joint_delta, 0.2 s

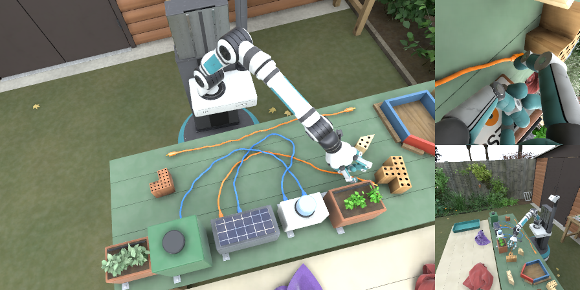R joints -33 28 83 27 29 -1, 668 455 48, 44 54 -72, 82 8 56, 41, tips 0 30 96, 27 -9 147, 16 22 108, -17 23 146, 16 4 113. Torso joints 428. Base. Camera 986 -10 1028, -48 -1 -88, 16 98 -10

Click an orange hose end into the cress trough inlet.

R500512518527473470499t500498505i500500501m500501500r500500500l503502494
